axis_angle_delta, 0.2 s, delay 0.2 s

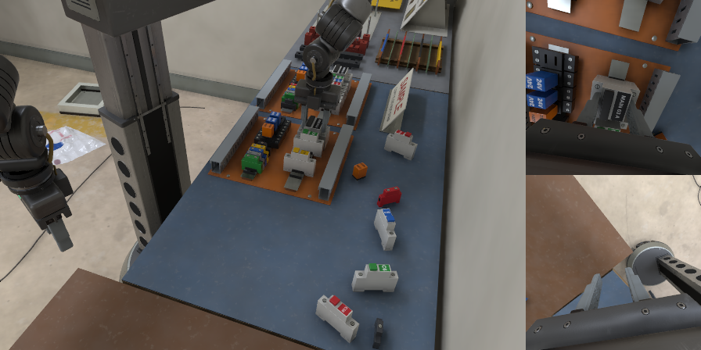R 298 -460 173, 0 0 -100, -99 13 0, 42. L 358 224 64, 0 0 -100, 94 34 0, 44. Base. Camera 855 -594 712, -48 58 -66, 77 64 1

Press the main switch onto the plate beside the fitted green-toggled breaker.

right position: 0.3 0.0 0.0; rotation: -0.27 0.96 0.00 0.2
left position: 0.1 0.1 0.4; rotation: 0.97 -0.03 0.25 0.2; gripper: 3.2
